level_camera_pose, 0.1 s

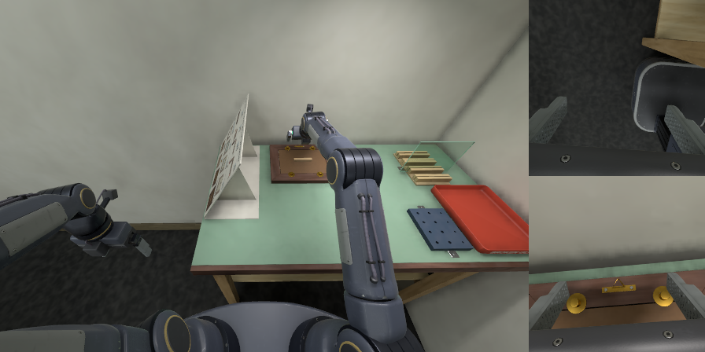R 172 526 747, 0 77 64, 100 0 0, 110. L -381 532 223, 0 100 0, 100 0 0, 110. Base. Head 0 46. Camera 1459, 0 72 69, 100 0 0
R543632437500577564600500500110 L405633306500600500600500500110 B500500500 E500500

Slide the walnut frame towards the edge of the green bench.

R544632437500577564600500500110 B500499500 E501500
